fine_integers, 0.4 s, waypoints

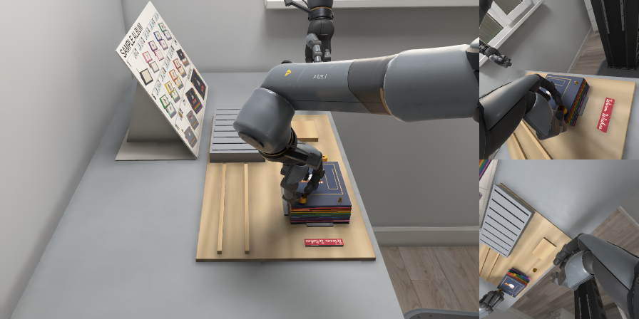R 490 -329 150, -9 96 -26, 2 -26 -97, 15, tips 17 31 124, 25 63 125, 6 62 125, -13 40 66. L 524 102 65, 0 -1 -100, 50 87 -1, 4, tips 17 -31 108, 25 -58 110, 6 -45 64, -14 -43 57. Base. Camera 551 816 582, 10 -84 -53, -99 -11 -1
48990,-32899,15038,-18325,-863,693,1539,1690,3077,12382,2494,6293,12493,560,6239,12473,-1309,4002,6624,52449,10203,6525,8110,30348,-128,388,1680,-3087,10834,2488,-5772,11000,560,-4478,6383,-1357,-4306,5691,0,0,0

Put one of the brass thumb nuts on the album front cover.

48944,-32960,15003,-18314,-863,695,1574,1698,3071,12384,2521,6318,12494,560,6209,12469,-1327,3985,6652,52305,10162,6525,11415,29333,-41,0,1792,-3677,10587,2496,-5332,10718,560,-4490,6404,-1340,-4263,5725,0,1,-4
